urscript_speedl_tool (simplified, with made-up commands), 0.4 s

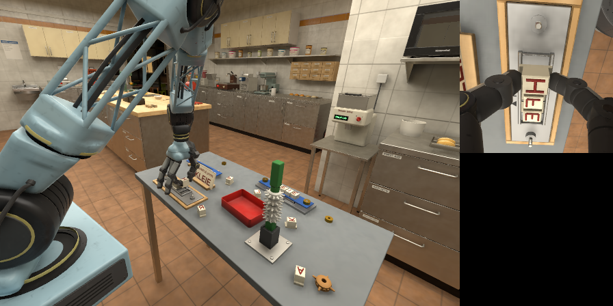R -184 432 777, 1 100 -1, -71 0 -70, 25, tips 0 -26 175, 30 94 177, 0 22 178, -30 95 176. Camera 1313, 1 37 93, 100 -2 0

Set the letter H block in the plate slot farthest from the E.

speedl(in_tool([0.000, 0.001, 0.055, 0.00, 0.02, 0.02]), a=5)
rq_move(239)
set_thumb([0.000, 0.000, 0.000])
set_index([0.000, 0.000, 0.000])
set_middle([0.000, 0.000, 0.000])
set_ring([0.000, 0.000, 0.000])
